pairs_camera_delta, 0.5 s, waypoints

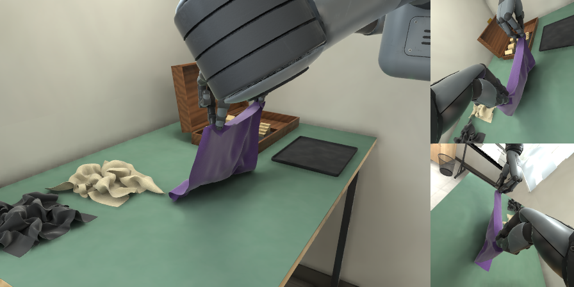R 117 -122 977, -5 95 32, -74 18 -64, 0, tips 16 39 123, 23 47 124, 6 48 123, -14 43 56. L 7 -49 789, -4 92 39, 22 38 -90, 0, tips 16 -38 125, 24 -51 125, 6 -50 126, -14 -43 56. Base. Camera 1224, 4 -94 -34

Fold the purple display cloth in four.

R: position x=+29 y=+36 z=-8 rotation rx=+0.0 ry=+0.0 rz=+0.0 grip=+1 thumb thumb_x=+5 thumb_y=+25 thumb_z=-12 index index_x=-1 index_y=-13 index_z=-6 middle middle_x=+0 middle_y=-12 middle_z=-7 ring ring_x=+0 ring_y=+0 ring_z=+0 | L: position x=+29 y=+36 z=-8 rotation rx=+0.6 ry=+0.1 rz=-0.2 grip=+1 thumb thumb_x=+5 thumb_y=-35 thumb_z=-16 index index_x=-2 index_y=+17 index_z=-7 middle middle_x=+0 middle_y=+16 middle_z=-10 ring ring_x=+0 ring_y=+1 ring_z=+1 | base forward=+0 left=+0 turn_left=+0.0
